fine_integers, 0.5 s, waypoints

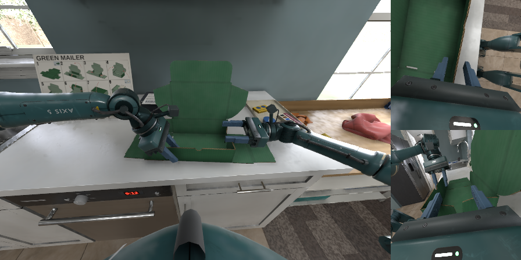R 465 -125 998, 7 100 0, 100 -7 2, 70. L 398 57 963, 2 -46 -89, -100 7 -6, 38. Base. Head -2 40. Camera 113 -2 1297, 77 -2 -64, -3 -100 0
46455,-12515,99759,-12469,-11942,-12746,7045,39791,5717,96303,18813,-20532,5255,3759,0,0,0,-307,6956

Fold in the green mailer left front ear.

46387,-12699,98167,-12704,-12031,-12593,7220,41057,13410,96642,18979,-20446,4335,3759,-9,-12,-2,-281,6950
